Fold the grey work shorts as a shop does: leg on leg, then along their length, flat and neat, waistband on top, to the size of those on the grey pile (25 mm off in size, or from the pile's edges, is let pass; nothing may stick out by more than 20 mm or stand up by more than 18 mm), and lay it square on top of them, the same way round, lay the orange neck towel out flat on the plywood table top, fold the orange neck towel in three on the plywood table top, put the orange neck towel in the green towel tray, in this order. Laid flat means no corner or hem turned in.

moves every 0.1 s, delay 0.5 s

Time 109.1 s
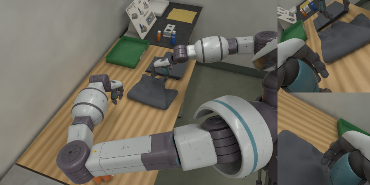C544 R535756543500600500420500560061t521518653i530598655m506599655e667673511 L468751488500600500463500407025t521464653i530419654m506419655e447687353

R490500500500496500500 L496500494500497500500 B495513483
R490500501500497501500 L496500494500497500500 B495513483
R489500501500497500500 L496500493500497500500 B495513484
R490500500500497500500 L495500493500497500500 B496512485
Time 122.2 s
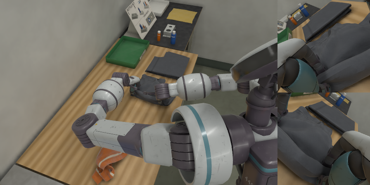C544 R537781514502600507526493596004t523547652i528571654m506571653e640701474 L493781534503600507455508411006t523454651i529426654m506428653e448708401

Li500523491
hold
Lt503470487
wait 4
R501499502 L500501502
R501495503 L500496502
R501490503i501478491 L500492503m501509496
R501487503t503530487 L501488502
R501484502i499478491 L501484502
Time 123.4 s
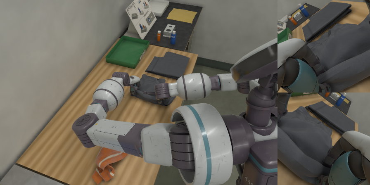C544 R537781514502600507526493596004t523547652i528571654m506571653e640701474 L493781535503600507455508411006t522454652i528427654m506429653e448708402

R501484502m501490496e502490504 L501482502
R501482502e503488505 L501481502
R501482503i500478491e503489504 L501481503
R501481503e503490504 L501481503
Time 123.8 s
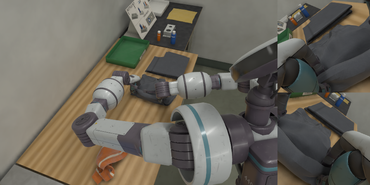C544 R537778515502600507526493596003t524547652i531571654m506571653e641700474 L493779535503600507455507411006t522454652i528427655m506429653e448707402

R501480503e503490504 L501480504
R502480503t502531487m500489496e504490504 L501479503
R502479504m500489495e504490504 L501478504
R502480504i498478491e503490503 L501480504e498489505
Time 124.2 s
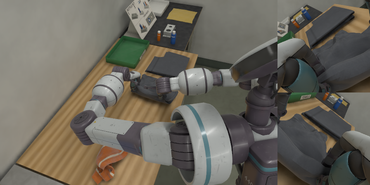C544 R537771516502600507526492596003t523547652i528571654m506570654e642696476 L494771536503600507455507411005t523454652i528427655m506429653e447704403

R502482503t502532486i498477490e503491503 L501482504
R502481504m501489495e503490503 L500480505
R502483504e503491503 L501484504
R502485504e502492502 L501484504
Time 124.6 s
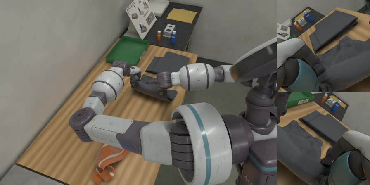C544 R538761518502600507526492596003t524546652i531570654m506570654e644691478 L494762538503600507455508411005t523454652i528427655m506429653e445701404

R502486504e502492502 L501485504
R502488503 L501488503
R501490502 L501490503
R500494501
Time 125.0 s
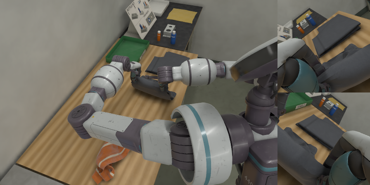C544 R539755519502600507526493596003t521546652i524570654m506569654e645688479 L494755539503600507455507411005t523454652i528427655m506429653e445698406

R500497501 L500497501
hold
hold
hold
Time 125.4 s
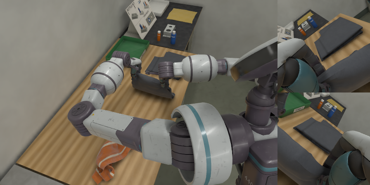C544 R540749521502600507526493596003t521546652i524570654m506569654e646685480 L495750541503600507455507411005t523454652i528427655m506429653e445695407

hold
hold
hold
hold
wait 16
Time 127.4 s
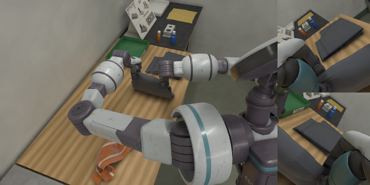C544 R540748521502600507526493596003t522546652i525570654m506569654e646684480 L495748541503600507455507411005t523454652i528427655m506429653e445695408

hold
R500494501 L500494501
R501488502 L500488502
R501483503 L501482503
R502483503 L501482502
R501481504e502488503 L501480503
R501478505500499500500e503485504 L501478504500499500500
R501476505e503485504 L501477503
R502478504500499500500e504488503 L501478502500499500500
R503477505500499500500 L500477502500499500500
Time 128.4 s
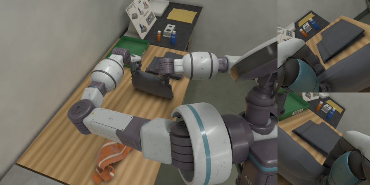C544 R540744522502600507526493596003t522546652i525570654m506569654e646683480 L495744542503600507455508411005t523454652i528427655m506429653e445694409

R503477505500498500500 L500476502500498500500
R502478505 L500479501500498500500
R502478505500497500500 L500478500500497500500
R502479506500495500500 L500479498500496500500
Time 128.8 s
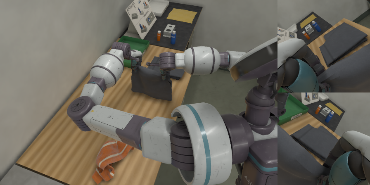C544 R540735524502600507525493597003t522546652i525570654m506569654e648677482 L496735544503600507456507411005t522454652i528427655m506429653e444690411

R503482507500494500500e509486501 L499481496500494500500
R503483508500493500500 L499484495500492500500
R504484509500492500500 L499484494500492500500
R503488508500491500500 L499487493500492500500
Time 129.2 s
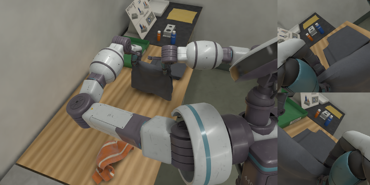C544 R541727526501600507523493597003t522546652i525570654m506569654e649673483 L496727544503600507458507410005t522454652i528427655m506429653e444687412

R503488508500492500500 L499488493500492500500e494493495
R502489508500493500500 L499490494500492500500e494493495
R501492507500494500500 L499492494500494500500
R501496504500496500500
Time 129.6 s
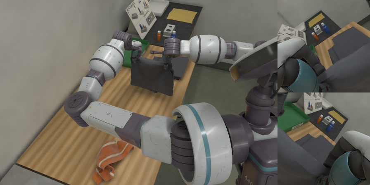C544 R542718529501600507513492599003t522546652i525570654m506569654e654667483 L495718543502600507467508406005t522454652i528427655m506429653e442684411

L500498499500499500500
hold
L500500500
hold
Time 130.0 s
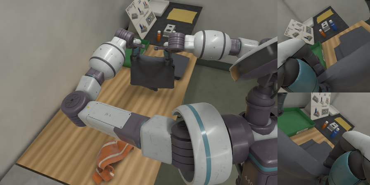C544 R543714532500600507503493600003t522547652i525570654m506569654e657665483 L495714541501600508476508403005t522454652i528427655m506429653e440682409

hold
hold
hold
hold
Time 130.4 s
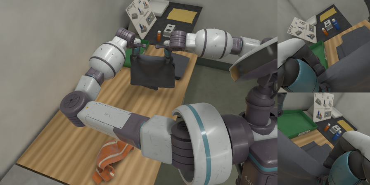C544 R543713533500600507500493600002t522547652i525570654m506569654e658665483 L495714540501600508479508402005t522454652i528427655m506428653e440682409

hold
hold
hold
hold
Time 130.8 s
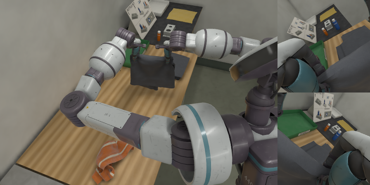C544 R543713533500600507500493600002t522547652i525570654m506569654e658665483 L495714540501600507479508402005t522454652i528427655m506428653e440682409

hold
hold
hold
hold
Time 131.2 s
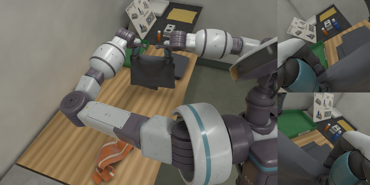C544 R543713533500600507500493600003t522547652i525570654m506569654e658665483 L495714540501600507479508402005t522454652i528427655m506428653e440682409

hold
hold
hold
hold
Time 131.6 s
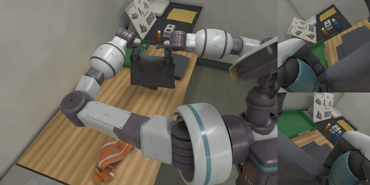C544 R543713533500600507500493600002t522547652i525570654m506569654e658665483 L495714540501600507479508402005t522454652i528427655m506428653e440682409

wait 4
R501498500500498500500 L501498498500498500500
R503497502500497500500 L502497495500497500500
R504496503500496500500 L503496494500495500500
R505496503500495500500 L504496493500494499500
R505496504500493500500 L504496492500494500500
R505496505500493500500 L504495491500494500500
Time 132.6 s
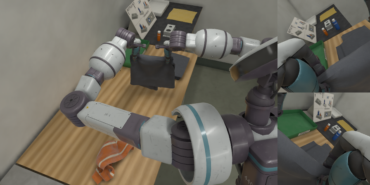C544 R543713533500600507500493600002t522547652i525570654m506569654e658665483 L495714540501600507479508402005t522454652i528427655m506428653e440682408

R506495505500493500500e512494498 L505494491500493500500
R506494504500493500500 L505495491500492500500
R506494505500492500500 L506495491500492500500
R505495504500492500500 L506496490499492500500
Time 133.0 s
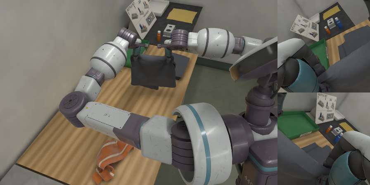C544 R544712534500600507494493600002t522547652i525570654m506569654e660664483 L496712538501600508486508401005t522454652i528427655m506428653e439681408

R505495505500493500500 L506495491499493500500
R504494505500493500500 L506494492500493500500
R504495504500493500500 L506495492500494500500
R504496504500494501500 L506496493500494500500
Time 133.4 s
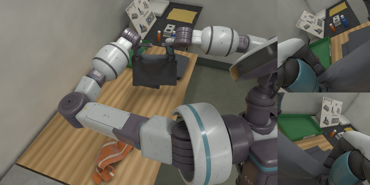C544 R547710536499600507483493598002t523547652i525570654m506569654e666662482 L498710534500600508497508400005t521454651i528427655m506428653e439681406

R503496503500495500500 L505496494500495500500i501523490
R503497503500496500500 L504497495500496500500
hold
hold
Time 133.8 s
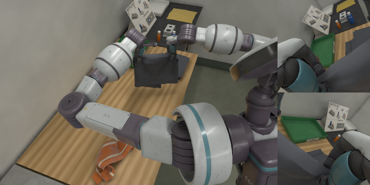C544 R548708538499600507472493596002t523547652i525570654m506569654e670662481 L500708530500600508507508401005t521454651i528427655m506428653e439681406

hold
hold
hold
hold
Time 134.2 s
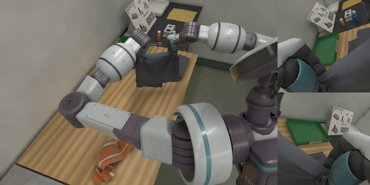C544 R549707540498600507466493594002t523547652i525570654m506569654e672661481 L502707528499600508513508401005t521454651i529427654m506428653e439681407

hold
B501498501
B502496502
B503494503
